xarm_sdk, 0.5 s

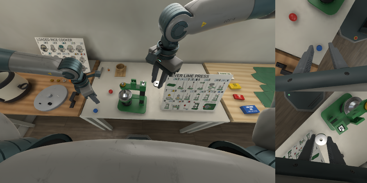R 412 -83 332, 0 0 -100, 77 64 0, 35. L 389 283 177, 0 -1 -100, -82 -57 1, 45. Base. Camera 124 4 702, 53 2 -85, 4 -100 0
right.set_servo_cartesian([412.1, -82.7, 332.3, -180.0, 0.0, 129.5])
right.set_gripper_position(231)
left.set_servo_cartesian([388.7, 283.0, 177.0, 179.6, -0.2, -55.5])
left.set_gripper_position(300)
base.move(0.0, 0.0, 0.0)

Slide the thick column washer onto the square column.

right.set_servo_cartesian([437.9, -13.6, 333.8, -179.7, 0.0, 130.2])
right.set_gripper_position(165)
left.set_servo_cartesian([368.8, 342.1, 69.5, 179.9, 0.0, -66.6])
